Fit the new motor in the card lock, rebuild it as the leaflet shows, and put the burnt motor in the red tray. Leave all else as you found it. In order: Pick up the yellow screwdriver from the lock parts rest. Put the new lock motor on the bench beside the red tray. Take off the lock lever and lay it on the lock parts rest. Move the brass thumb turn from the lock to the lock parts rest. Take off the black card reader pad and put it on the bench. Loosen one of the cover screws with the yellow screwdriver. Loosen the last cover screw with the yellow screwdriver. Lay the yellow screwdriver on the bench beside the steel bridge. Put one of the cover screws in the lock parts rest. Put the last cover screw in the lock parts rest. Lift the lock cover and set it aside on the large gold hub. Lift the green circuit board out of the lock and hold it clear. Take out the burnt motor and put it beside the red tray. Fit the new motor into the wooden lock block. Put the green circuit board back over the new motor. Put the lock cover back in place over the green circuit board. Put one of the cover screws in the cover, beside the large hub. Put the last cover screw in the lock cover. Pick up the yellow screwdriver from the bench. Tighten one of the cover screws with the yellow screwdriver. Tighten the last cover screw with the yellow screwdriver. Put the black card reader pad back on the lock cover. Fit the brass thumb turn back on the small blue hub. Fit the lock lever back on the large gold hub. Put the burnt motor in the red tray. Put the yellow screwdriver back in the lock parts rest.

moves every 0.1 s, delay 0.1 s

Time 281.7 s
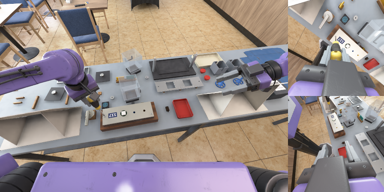C557 R576588319418557500500500600056e635569236 L444606311498600504570499572032e374552264 E500557

L500500499500455499500
hold
L500499500500492500500
hold
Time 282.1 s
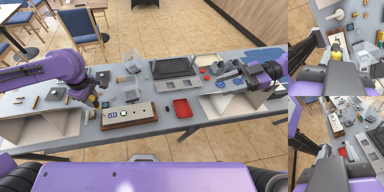C557 R576588319418557500500500600056e635569236 L444606310497600502528499596032e375549264 E500557

hold
L500500500
hold
L499501500500499500500
L499502500
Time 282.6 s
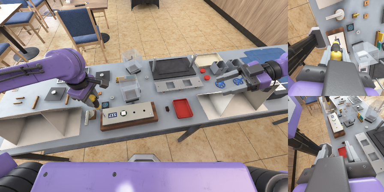C557 R576588319418557500500500600056e635569236 L444606311497600502527499596032e375549264 E500557

L499506500e499506501
L500509500500501500500
L500509500500518500500
L500506500500539500500
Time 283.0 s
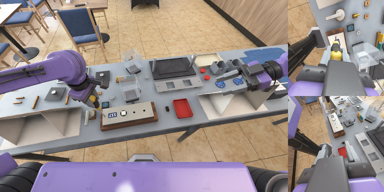C557 R576588319418557500500500600056e635569236 L444608311497600502530499596032e375550265 E500557

L500504500500558500500
L500504501500568500500e495514498
L500504501499571500500e495514498
L499504501499572500500e496515498
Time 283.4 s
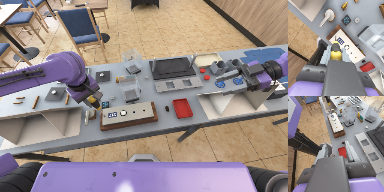C557 R576588319418557500500500600056e635569237 L444608311498600504583499556032e374554265 E500557

L500504501499572500500e495512497
L500504500500572500500e497512498
L500504500500573500500e498510499
L500504501500573500500e498511500
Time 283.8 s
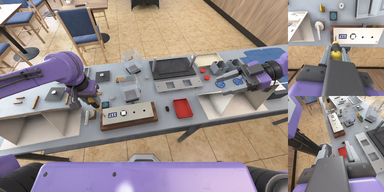C557 R576588319418557500500500600056e634569237 L444608311501600504598500480032e373557264 E500557

L500504501499573500500
L500504501500572500500
L500504500500572500500
L500504500500573500500
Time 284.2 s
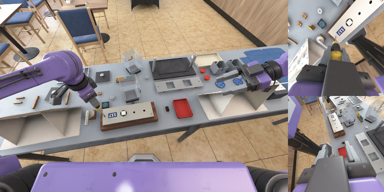C557 R576588319418557500500500600056e635569237 L444608311503600501554499416032e372559264 E500557

L500504500500573500500
L500504500500573500500e500510504
L500504500500572500500
L499504500500571500500
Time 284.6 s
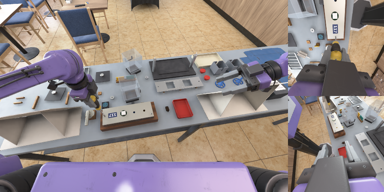C557 R576588319418557500500500600056e634569237 L444608311503600499487499401032e373560265 E500557

L499504500500555499500
hold
L500504500500515500500
hold
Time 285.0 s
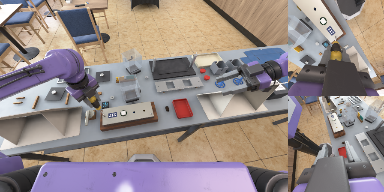C557 R576588319418557500500500600056e635569237 L444608311502600497437499423032e373562267 E500557

L500504501
hold
L499504501500505499500
L499504500500516499500
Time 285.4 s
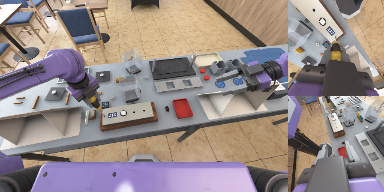C557 R576588319418557500500500600056e634569237 L444608311502600497435499424032e373562267 E500557

L499504500500527499500
L500504500500535500500
L500504501500538500500
L500504501500539500500e500508503
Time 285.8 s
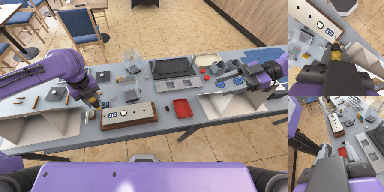C557 R576588319418557500500500600056e635569237 L444608311501600497417499444032e373562267 E500557

L500504501500535500500
L500504500500524499500
L500504500500514499500
hold
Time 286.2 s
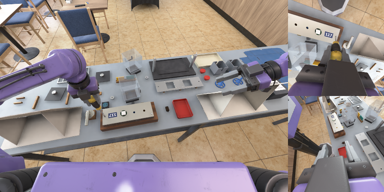C557 R576588319418557500500500600056e635569237 L444608311500600496403499474032e374564269 E500557

hold
hold
L500500501
L500496501
L500491501
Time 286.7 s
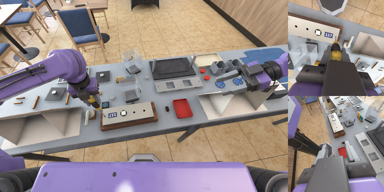C557 R576588319418557500500500600056e635569237 L444608311500600497403499476032e374564269 E500557

L501486500500500500500
L505485499501494500500
L510487499501485500500
L518493499501471500500
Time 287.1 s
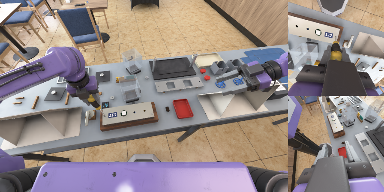C557 R577588318418557500500500600056e635569236 L445606310500600496403499475032e375563268 E500557

L525499501500457500500
L531500503500444500500e515486521
L536499503500436500500e517483523
L539498502500431500500e520481524
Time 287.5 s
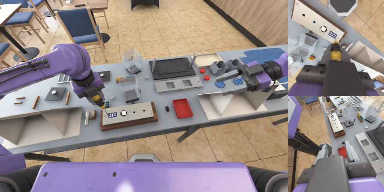C557 R577588318418557500500500600056e635569236 L453604311502600497427499432032e379558275 E500557

L540497501500430500500e523478524
L540498501500429499500
L539498502500429499500
L539499503500428499500e531470519
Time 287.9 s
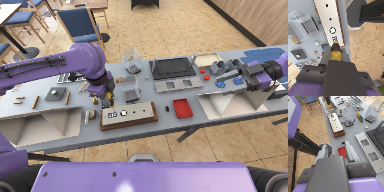C557 R576588319418557500500500600056e635569237 L465604312503600499495499400032e387550283 E500557

L539498503500428499500e534467517
L540498502500428500500e537465515
L540497502500428500500e540463512
L539498502500428500500e543463509
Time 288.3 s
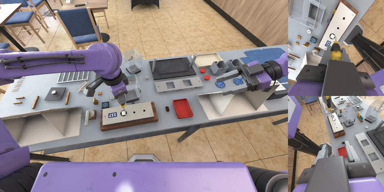C557 R576588319418557500500500600056e635569236 L478603313503600501568499427032e398538288 E500557

L539498502501429499500e546463505
L539498502501429499500e549462501
L539498502501429499500e552463497
L539498502501428500500e555465494
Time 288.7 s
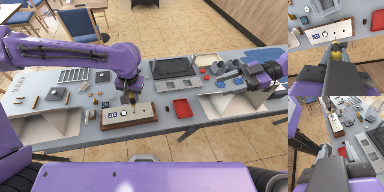C557 R576588318418557500500500600056e635569236 L491603313501600503600499497032e414526289 E500557

L539498502500429500500e557468490
L538498502500431500500e556471487
L535498502501436499500e556472481
L529498501501446499500e552473476
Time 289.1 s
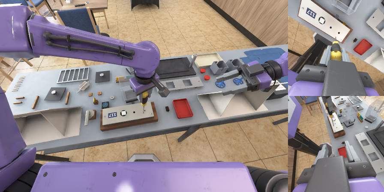C557 R576588319418557500500500600056e634569236 L503602314497600503573500568032e432516286 E500557

L522499501501458499500e546476473
L514502500501473499500e534485480
L508506500501484500500
hold
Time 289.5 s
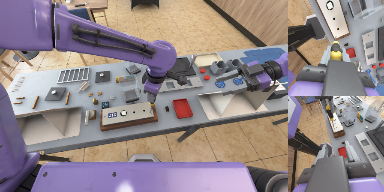C557 R576588319418557500500500600056e634569237 L510603314497600502536499593032e445511279 E500557

L501504501500497500500
hold
hold
hold
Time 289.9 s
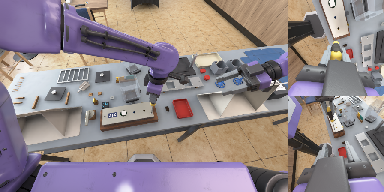C557 R576588318418557500500500600056e635569236 L511604314497600502531499595032e446511279 E500557

L499503500
L498506501499500500500
L498507501
L499506500
L500507500
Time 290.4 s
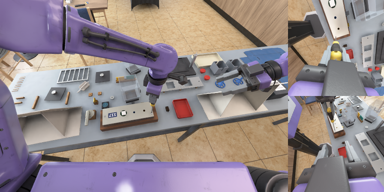C557 R576588319418557500500500600056e635569236 L510606315497600502531499595032e446511280 E500557

L500510499500504500500e506501499
L500509500500524500500e500503504
L500505500500546500500e489509512
L500505500500564500500e479516522
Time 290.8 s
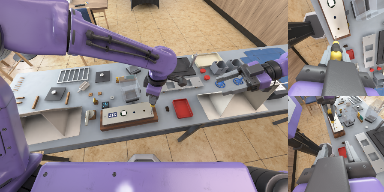C557 R576588319418557500500500600056e635569237 L511607315497600502537499593032e447512280 E500557

L500505501499572500500e474523527
L500504502498575500500e472527529
L500504502498576500500e472530529
L500504501499576500500e474533528
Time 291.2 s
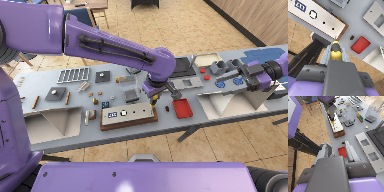C557 R576588319418557500500500600056e635569237 L511607315499600504594500534032e438519289 E500557

L500504500499576500500e475534526
L500504500499576500500e478536525
L500504500499576500500e480537523
L500504500499576500500e483538521
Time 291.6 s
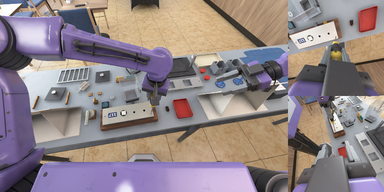C557 R576588319418557500500500600056e635569237 L511607315501600504593500462032e433527295 E500557

L499504500499576500500e485538519
L499504500499576499500e488538517
L499504500499576499500e490538515
L499504500499576500500e492537513
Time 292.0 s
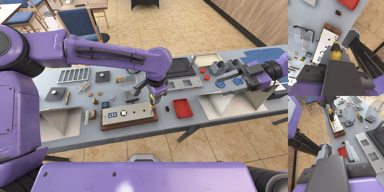C557 R576588319418557500500500600056e635569237 L511608315503600501524500403032e427541302 E500557

L499504499499576500500e496537512
L499504499500576500500e498537511
L499504499499576499500e498535509
L499504500499576499500e501535508
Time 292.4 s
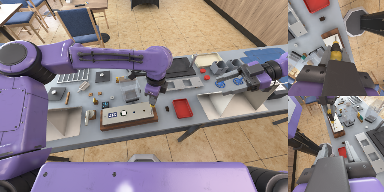C557 R576588319418557500500500600056e635569236 L511608314502600499453500412032e427549305 E500557

L499504500499576499500e503535507
L499504500499577499500e504536506
L499504500499577499500e506536505
L499504500499576499500e507536504
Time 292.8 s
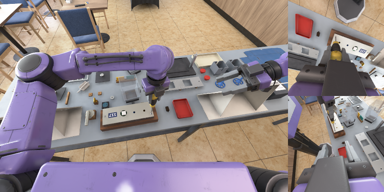C557 R576588319418557500500500600056e635569237 L511608314499600497401499487032e428561307 E500557

Re500501501 L499503501499576499500e506535502
L499503501499576499500
L499503501499576499500e507535500
L499503501499576499500
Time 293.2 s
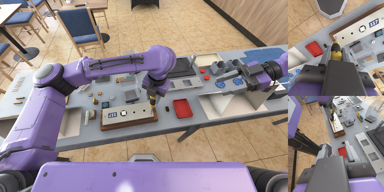C557 R576588319418557500500500600056e635569237 L511607314497600498424499565032e431570308 E500557

L499503501499576499500e506527499
L500503501499576499500e502520498
Re500500501 L500503501499573499500
L500503500499553499500
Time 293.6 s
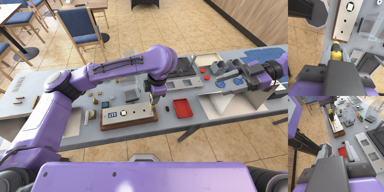C557 R576588319418557500500500600056e635569237 L510608315496600501497499600032e432577308 E500557

L500503500499531499500
hold
hold
hold
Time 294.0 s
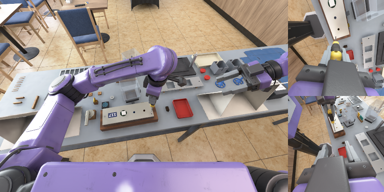C557 R576588319418557500500500600056e635569237 L510607315497600502533499594032e433579307 E500557

hold
L501497500499500500500
L501493500499496500500
L500491499499477500500
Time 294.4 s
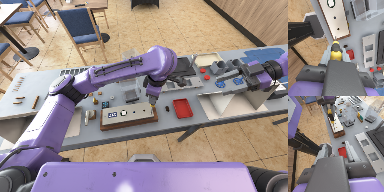C557 R576588319418557500500500600056e635569236 L510607315497600502534499594032e433579307 E500557

L499493499500454499500
L499496499500436500500
L499499499500428500500e492467500
L500499499500426500500
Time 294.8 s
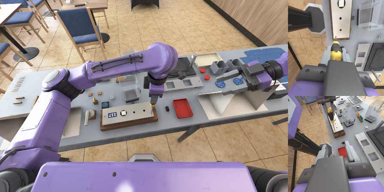C557 R576588319418557500500500600056e635569237 L510605315497600500496500600032e431572308 E500557

L500499500500425500500e494470498
L500499500500424500500
L500499499500424500500e493468495
L500500499500424500500
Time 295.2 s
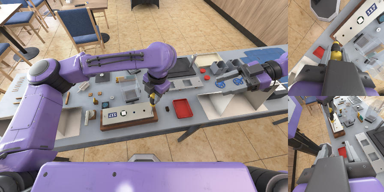C557 R576589319418557500500500600056e635569236 L510606314498600497417500556032e428559307 E500557

L500499500500425500500e495469493
L501499500500425500500
L501499500500425500500e498471492
L501499500500425500500
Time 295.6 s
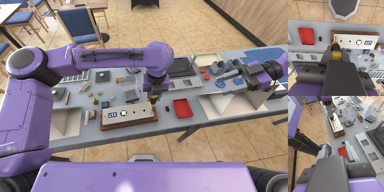C557 R576588319418557500500500600056e635569236 L511605314501600496403500475032e427548304 E500557

L501499500500425500500e501469489
L500499500500424500500
L500500501500424500500e505467486
L500499501500424500500
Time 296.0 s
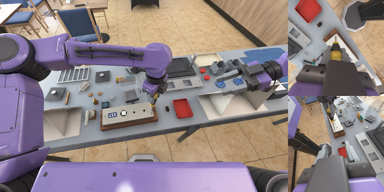C557 R576588319418557500500500600056e635569236 L511605314503600498454500411032e428538300 E500557

L500499501500425500500e509468484
L500499501500425500500
L499500501500425500500e514468480
L499500501500424500500
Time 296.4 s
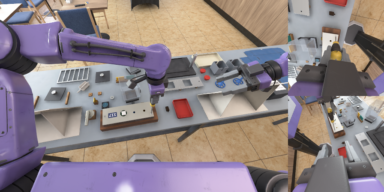C557 R576588319418557500500500600056e635569236 L511606314503600501535500406032e431527295 E500557

L499499501500424500500e520468476
L499499501500424500500
L499499501500425500500e525471473
L499499501500425500500
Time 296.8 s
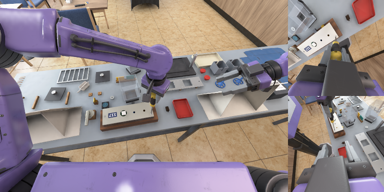C557 R576588319418557500500500600056e635569236 L511606315502600503589500454032e436519289 E500557

L499499500500425500500e528476471
L499499500500424500500
L499499500501424500500e530483470
L499499500501425500500
